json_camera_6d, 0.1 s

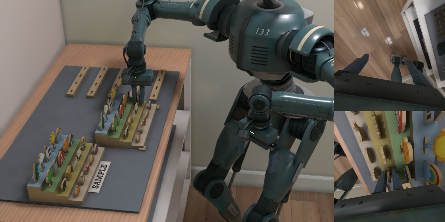R -105 -43 2091, 3 85 53, -99 -6 14, 15. L 263 143 1646, 2 85 53, -64 -40 66, 110. Base. Camera 1129, -2 -85 -53
{"right": {"position": [-0.105, -0.043, 2.091], "rotation": [-0.154, 0.531, -0.833, -0.988, -0.059, 0.145], "gripper": 0.015}, "left": {"position": [0.263, 0.143, 1.646], "rotation": [-0.771, 0.353, -0.530, -0.637, -0.396, 0.662], "gripper": 0.110}, "base": [0.000, 0.000, 0.000]}

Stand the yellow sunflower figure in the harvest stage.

{"right": {"position": [-0.106, -0.057, 2.083], "rotation": [-0.154, 0.532, -0.833, -0.988, -0.059, 0.145], "gripper": 0.015}, "left": {"position": [0.263, 0.143, 1.646], "rotation": [-0.771, 0.353, -0.531, -0.637, -0.396, 0.662], "gripper": 0.110}, "base": [0.000, 0.000, 0.000]}
